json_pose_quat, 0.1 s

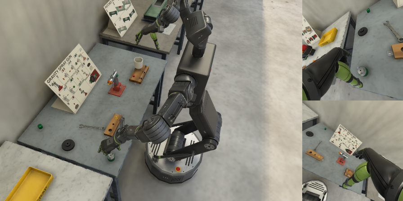R 294 35 1298, 0 0 -100, 100 0 0, 96, tips 15 -12 123, 21 106 124, 4 106 125, -13 107 122, -28 104 102. L 353 486 862, 2 0 -100, -88 -47 -2, 70, tips 15 11 123, 15 -103 124, 7 -43 74, -10 -40 66, -21 -39 59. Base. Camera 0 1000 2042, 16 -62 -77, -95 -31 6
{"right": {"position": [0.294, 0.035, 1.298], "rotation": [0.000, -0.707, -0.707, 0.001], "gripper": 0.096, "thumb": [0.015, -0.012, 0.123], "index": [0.021, 0.106, 0.124], "middle": [0.004, 0.106, 0.125], "ring": [-0.013, 0.107, 0.122], "little": [-0.028, 0.104, 0.102]}, "left": {"position": [0.353, 0.486, 0.862], "rotation": [0.005, -0.857, 0.514, -0.007], "gripper": 0.070, "thumb": [0.015, 0.011, 0.123], "index": [0.015, -0.103, 0.124], "middle": [0.007, -0.043, 0.074], "ring": [-0.010, -0.040, 0.066], "little": [-0.021, -0.039, 0.059]}, "base": [0.000, 0.000, 0.000]}

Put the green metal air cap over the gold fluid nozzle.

{"right": {"position": [0.294, 0.036, 1.298], "rotation": [0.000, -0.707, -0.707, 0.000]}, "left": {"position": [0.348, 0.491, 0.848], "rotation": [0.002, -0.851, 0.526, -0.001], "thumb": [0.015, 0.012, 0.123], "index": [0.015, -0.105, 0.124], "middle": [0.007, -0.044, 0.074], "ring": [-0.010, -0.040, 0.065]}}
